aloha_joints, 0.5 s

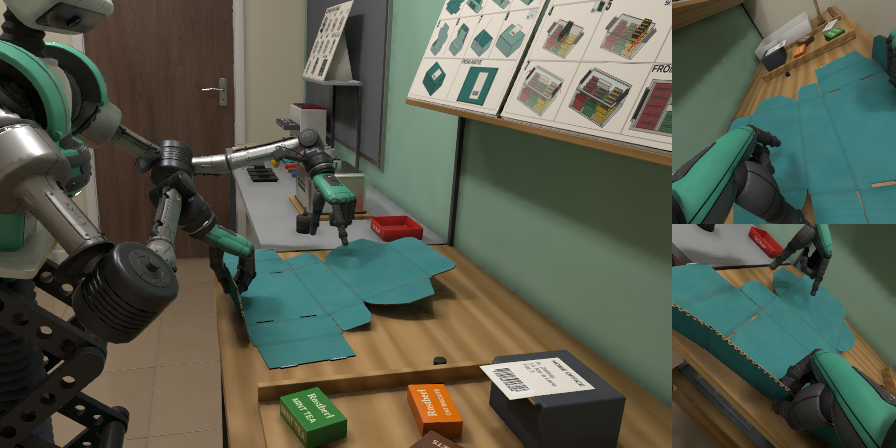R joints 49 33 -76 128 13 -91 71, 377 -1 30, -1 -1 -100, 98 18 -1, 0, tips 17 39 124, 22 52 124, 4 51 123, -12 50 121, -28 51 109. L joints 55 26 -30 72 73 -80 -45, 597 133 82, -6 -10 -99, -40 91 -7, 72, tips 15 12 123, 15 -106 124, 6 -43 75, -10 -40 66, -21 -39 60. Torso joints 216. Base. Camera 313 -1041 459, 24 93 -28, 97 -24 3
[0.961, 0.448, -0.521, 1.263, 1.273, -1.400, -0.786, 0.75, 0.015, 0.012, 0.123, 0.015, -0.106, 0.124, 0.006, -0.043, 0.075, -0.010, -0.040, 0.066, -0.021, -0.039, 0.060, 0.861, 0.575, -1.320, 2.237, 0.226, -1.587, 1.231, 0.00, 0.017, 0.039, 0.124, 0.022, 0.052, 0.124, 0.004, 0.051, 0.123, -0.012, 0.050, 0.121, -0.028, 0.051, 0.109, 0.216, 0.000, 0.000, 0.000]

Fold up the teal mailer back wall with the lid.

[0.872, 0.565, -0.343, 1.124, 1.414, -1.322, -1.082, 0.75, 0.015, 0.012, 0.123, 0.015, -0.106, 0.124, 0.006, -0.043, 0.075, -0.010, -0.040, 0.066, -0.020, -0.039, 0.060, 0.850, 0.580, -1.323, 2.217, 0.212, -1.557, 1.229, 0.00, 0.014, 0.068, 0.110, 0.019, 0.038, 0.118, 0.005, 0.047, 0.121, -0.012, 0.046, 0.119, -0.028, 0.051, 0.109, 0.216, 0.000, 0.000, 0.000]
